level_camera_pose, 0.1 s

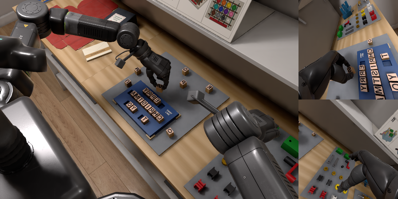R 166 580 301, 0 100 0, 78 0 63, 96, tips 15 -12 123, 21 106 124, 4 106 125, -13 107 122, -28 104 102. L -41 742 629, 0 100 1, -90 -1 44, 8, tips 15 -30 125, 15 -62 126, 7 -45 62, -10 -42 56, -22 -41 51. Base. Camera 1612, -9 79 61, 99 11 0
R542645325500600500578500563096t500500500i500500500m500500500r500500500l500500500 L490685407500600501410499544008t500500500i500500500m500500500r500500500l500500500 B500500500

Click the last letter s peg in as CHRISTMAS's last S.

L484685408500600501432499574000t501490498i501509497r500500501
